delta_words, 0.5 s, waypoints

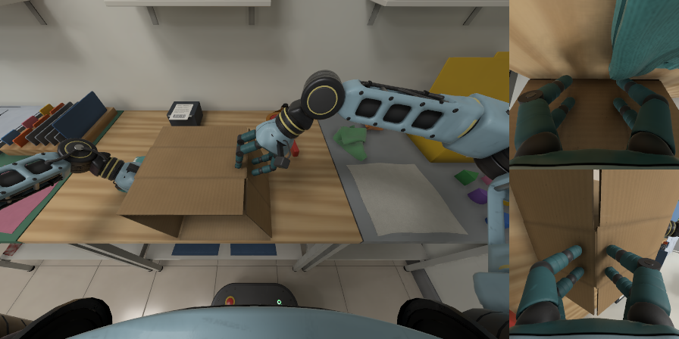R -16 327 281, -59 81 0, -81 -59 0, 33, tips 18 -24 131, 19 24 131, -19 24 131, -19 -24 131. L -266 456 281, 73 68 0, 0 0 100, 60, tips 18 38 131, 19 -38 131, -19 -38 131, -19 38 131. Base. Head 0 52. Camera 499, 0 78 62, 100 0 0

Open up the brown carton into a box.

R right 33 up 6 tipleft 4 open 1t500500500r500500500 L right 0 open 1t500500500i500499500m500499500r500500500 B500500500
